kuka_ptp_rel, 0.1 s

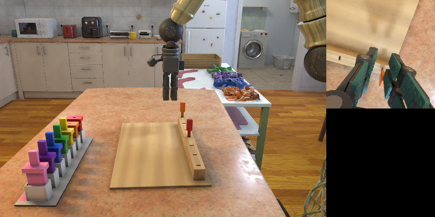R joints 165 18 -46 123 -3 -33 -8, 425 -623 146, 0 0 -100, -61 -79 0, 23. Torso joints 649. Base. Camera 1112 126 454, -62 -71 -34, -75 66 1

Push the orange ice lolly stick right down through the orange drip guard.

PTP_REL {A1 0.01, A2 -0.58, A3 -1.27, A4 1.11, A5 1.81, A6 0.58, A7 -2.81}
